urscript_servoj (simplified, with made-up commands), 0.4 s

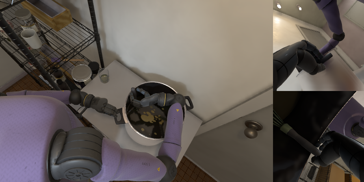R joints -25 49 32 91 -43 96 5, 301 -435 262, 76 63 -15, -63 77 1, 31, tips 16 16 106, 26 62 106, 7 62 106. L joints 54 -20 -100 56 5 38 52, 212 -330 236, -35 -80 -49, 19 46 -87, 14, tips 17 -20 105, 26 -50 107, 7 -50 107. Torso joints 551. Camera -13 -354 916, 44 -12 -89, -9 -99 9
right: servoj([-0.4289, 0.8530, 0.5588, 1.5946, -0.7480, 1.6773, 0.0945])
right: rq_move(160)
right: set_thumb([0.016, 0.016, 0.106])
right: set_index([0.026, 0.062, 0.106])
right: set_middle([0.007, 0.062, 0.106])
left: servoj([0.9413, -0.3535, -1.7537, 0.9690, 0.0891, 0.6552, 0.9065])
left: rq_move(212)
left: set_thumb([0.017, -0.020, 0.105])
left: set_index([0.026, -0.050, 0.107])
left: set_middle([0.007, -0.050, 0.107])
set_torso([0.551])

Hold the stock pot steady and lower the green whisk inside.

right: servoj([-0.4541, 0.8573, 0.5947, 1.6007, -0.7337, 1.6926, 0.1033])
right: rq_move(150)
right: set_thumb([0.016, 0.015, 0.106])
right: set_index([0.026, 0.065, 0.107])
right: set_middle([0.007, 0.065, 0.107])
left: servoj([0.9431, -0.3525, -1.7550, 0.9705, 0.0880, 0.6532, 0.9070])
left: rq_move(217)
left: set_thumb([0.017, -0.019, 0.105])
left: set_index([0.026, -0.051, 0.107])
left: set_middle([0.007, -0.051, 0.107])
